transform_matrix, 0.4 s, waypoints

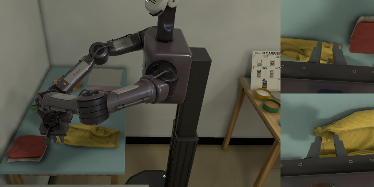R 555 -16 901, -2 -21 -98, -100 7 0, 29. L 527 173 996, -2 -26 -97, 100 -6 0, 24. Base. Camera 205 1037 1868, -4 -82 -57, -100 2 4
right matrix: -0.067 -0.998 -0.015 0.555 -0.975 0.069 -0.212 -0.016 0.213 0.000 -0.977 0.901; gripper: 0.029
left matrix: 0.061 0.998 -0.017 0.527 0.964 -0.064 -0.257 0.173 -0.258 -0.001 -0.966 0.996; gripper: 0.024
base: 0.000 0.000 0.000

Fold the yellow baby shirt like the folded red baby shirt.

right matrix: -0.067 -0.998 -0.015 0.555 -0.981 0.069 -0.183 -0.014 0.183 0.003 -0.983 0.918
left matrix: 0.062 0.998 -0.017 0.527 0.965 -0.064 -0.256 0.173 -0.256 -0.001 -0.967 0.996
